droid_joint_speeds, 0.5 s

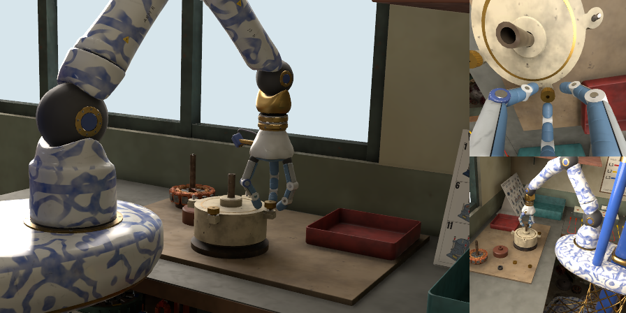R joints -4 29 -4 111 2 40 16, 491 8 120, 0 0 -100, 96 -29 0, 38, tips 0 -26 147, 25 17 148, -23 13 146. Torso joints 557. Base. Camera -407 -1039 473, 60 78 -19, 80 -60 3

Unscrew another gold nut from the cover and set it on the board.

[0.00, 0.01, 0.00, -0.01, 0.00, 0.00, -0.01, 0.82, 0.000, 0.010, 0.000, -0.011, -0.006, -0.001, 0.007, -0.003, 0.000, 0.000, 0.000, 0.000, 0.000]
